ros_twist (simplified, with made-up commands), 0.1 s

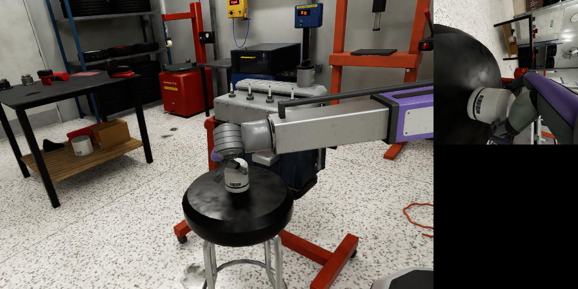R 657 -384 866, -60 -25 -76, 39 -92 0, 66, tips 15 6 123, 25 87 123, 7 88 123, -8 29 71, -16 30 61. Camera 941 360 1300, -28 -87 -40, -94 34 -9

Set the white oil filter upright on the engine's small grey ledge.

twist: {linear: {x: -0.058, y: -0.086, z: 0.114}, angular: {x: -0.01, y: 0.08, z: -0.09}}
gripper: {position: 0.051}
thumb: {thumb_x: 0.003, thumb_y: -0.029, thumb_z: 0.013}
index: {index_x: -0.001, index_y: 0.021, index_z: 0.000}
middle: {middle_x: -0.003, middle_y: 0.023, middle_z: -0.001}
ring: {ring_x: 0.001, ring_y: -0.007, ring_z: -0.021}
little: {little_x: -0.008, little_y: 0.001, little_z: -0.016}
